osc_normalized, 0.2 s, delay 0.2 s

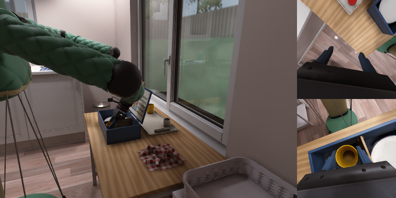R 543 30 66, -59 3 -81, 6 100 0, 59. L 649 470 252, 0 0 -100, -82 -57 0, 80. Base. Camera 447 -1022 531, 29 92 -28, 95 -30 0

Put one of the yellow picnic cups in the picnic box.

[0.001, -0.003, 0.039, -0.001, 0.004, 0.000, -0.35, 0.129, -0.077, -0.078, 0.000, 0.000, 0.000, -0.45, 0.000, 0.000, 0.000]
